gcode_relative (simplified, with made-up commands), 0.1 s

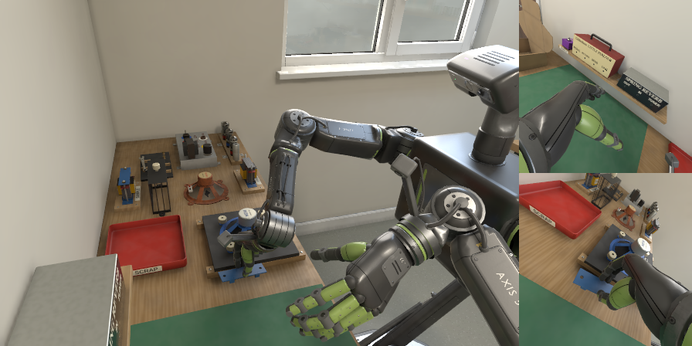R 522 -131 63, 12 2 -99, 7 -100 -1, 20, tips 15 31 123, 23 64 125, 7 68 125, -10 42 56, -22 41 51. L 499 174 322, 66 -51 -56, -61 -79 1, 96, tips 15 12 123, 21 -106 124, 4 -106 125, -13 -107 122, -28 -104 102. Base. Camera 670 495 698, -25 -84 -49, -96 27 2

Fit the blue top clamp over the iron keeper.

T1 G91 G1 X-0.2 Y-0.4 Z7.8 A0.9 B-4.5 C0.0 S4.9
